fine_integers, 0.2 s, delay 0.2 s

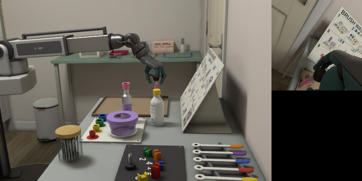R 783 -297 94, 1 0 -100, 88 -48 0, 44, tips 15 18 122, 24 77 123, 6 77 123, -9 31 78, -18 32 70. Base. Camera 495 -1719 466, 13 95 -28, 99 -14 -4
78256,-29715,9449,-27059,-15956,-100,4426,1524,1787,12206,2411,7708,12273,597,7719,12264,-863,3125,7825,-1797,3216,6988,0,0,0

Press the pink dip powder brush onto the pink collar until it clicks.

78289,-29656,8214,-27063,-15950,-95,4431,1529,1798,12208,2412,7687,12272,582,7750,12261,-913,3109,7690,-1771,3226,7008,-17,9,2
